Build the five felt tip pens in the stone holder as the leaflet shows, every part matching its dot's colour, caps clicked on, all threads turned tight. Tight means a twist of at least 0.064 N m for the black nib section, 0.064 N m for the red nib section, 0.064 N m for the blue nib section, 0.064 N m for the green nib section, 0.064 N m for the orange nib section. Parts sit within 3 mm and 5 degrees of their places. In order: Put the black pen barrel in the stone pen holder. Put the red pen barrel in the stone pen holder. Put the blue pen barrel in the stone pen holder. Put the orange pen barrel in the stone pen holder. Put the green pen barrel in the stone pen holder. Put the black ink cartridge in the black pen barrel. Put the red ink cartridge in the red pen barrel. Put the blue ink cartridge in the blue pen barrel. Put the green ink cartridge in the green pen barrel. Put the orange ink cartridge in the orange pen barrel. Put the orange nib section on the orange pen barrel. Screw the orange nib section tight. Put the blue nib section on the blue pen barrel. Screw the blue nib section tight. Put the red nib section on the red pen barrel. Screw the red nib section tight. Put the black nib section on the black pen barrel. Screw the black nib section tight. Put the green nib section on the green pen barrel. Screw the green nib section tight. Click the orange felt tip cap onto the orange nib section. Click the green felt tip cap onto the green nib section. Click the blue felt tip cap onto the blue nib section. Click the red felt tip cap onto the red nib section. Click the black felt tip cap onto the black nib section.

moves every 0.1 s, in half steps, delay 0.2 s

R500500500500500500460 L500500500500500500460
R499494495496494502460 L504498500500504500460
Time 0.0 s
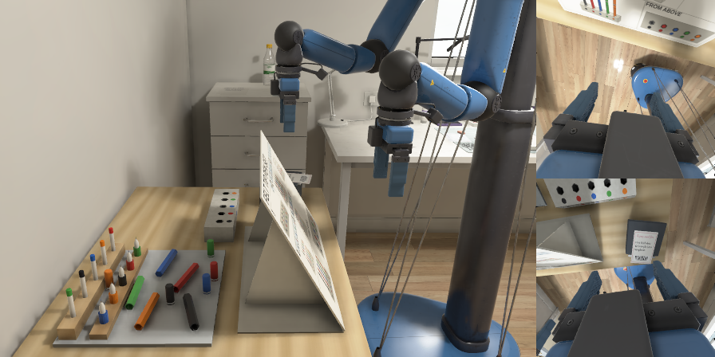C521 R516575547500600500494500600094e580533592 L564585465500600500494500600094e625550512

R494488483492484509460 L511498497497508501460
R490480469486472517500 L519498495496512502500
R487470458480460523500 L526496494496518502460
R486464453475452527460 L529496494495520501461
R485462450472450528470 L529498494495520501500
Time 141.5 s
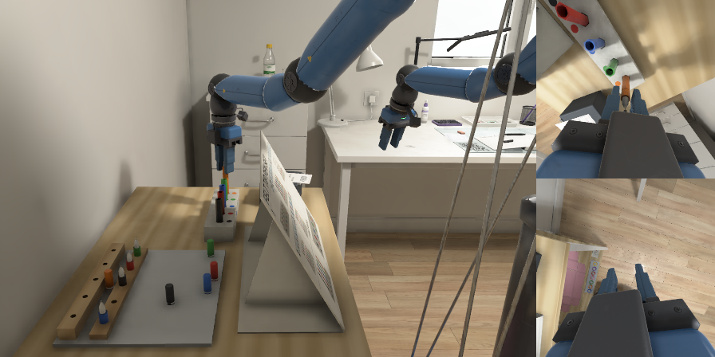C521 R597601588490595530590495544034e640532501 L473608551500600500418500557023e523535491

hold
hold
hold
hold
L500500500500548500500
L500500500500598500500
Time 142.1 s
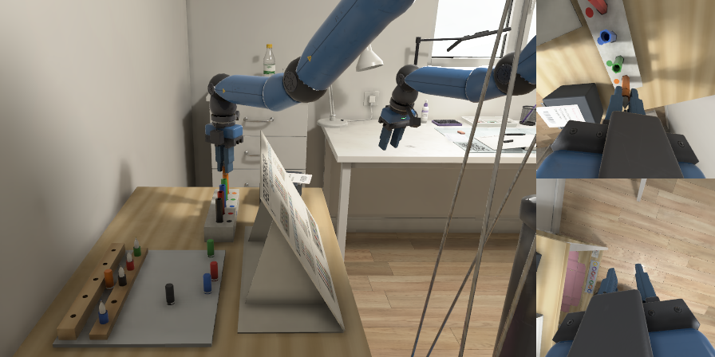C521 R597601588490595530590495544034e640532501 L473608551500600500412500547015e523535491

L502500501500614500500
L502500501500614500500
L501500498501614498500
L501500498501614498500
L501500498501614498500
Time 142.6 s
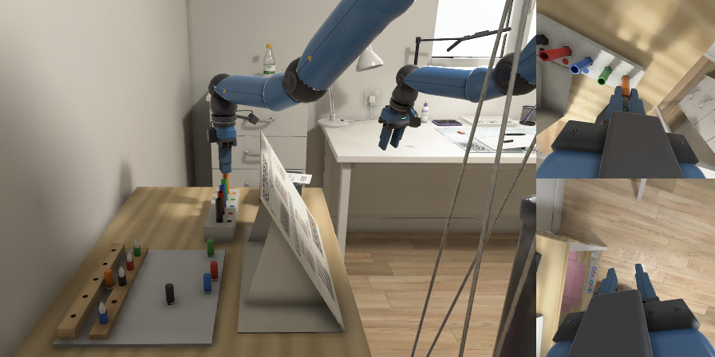C521 R597601588490595530590495544034e640532501 L473608551500600500494500600015e523535491

L503500499500616500500
L502500501500616500500
L500500500498614499500
L501500498499614497500
L501500498501614498500
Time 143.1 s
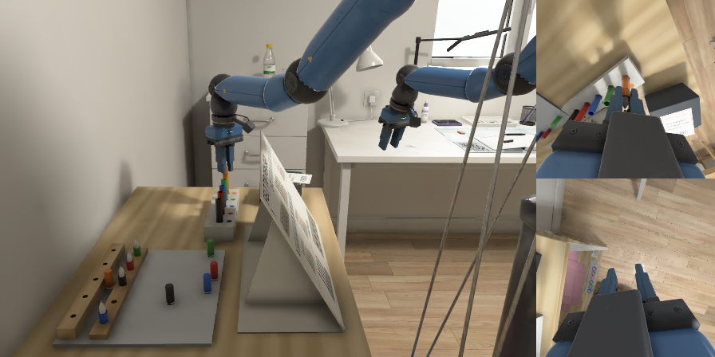C521 R597601588490595530590495544034e640532501 L473608551499600500580500560015e524536490

L501500498500616500500
L501500498500616500500
L501500498500614500500
L501500498500614500500
L501500498498616499500
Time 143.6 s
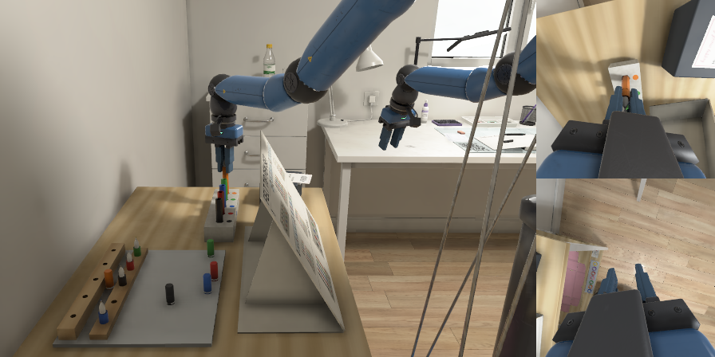C521 R597601588490595530590495543034e640532501 L473609551500600501584500446015e523535490

L500500500498616499500
L500500500500614500500
L501500498500614500500
L501500498500614500500
L500500500500606500510
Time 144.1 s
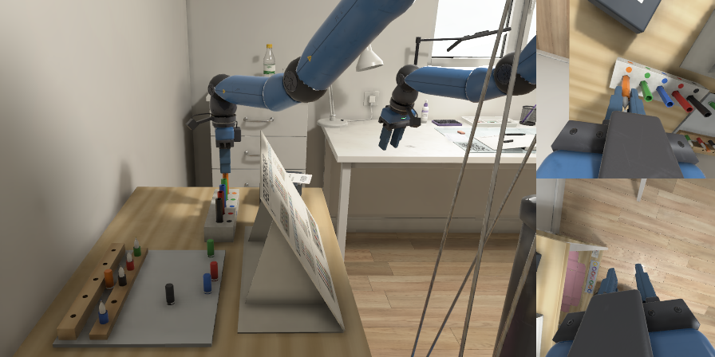C521 R597601588490595530590495544034e640532501 L473609551500600500490500400015e523535491

L500500500500566500508
L500500500500524500500
hold
L500498500500492500500
L501498498500450500500
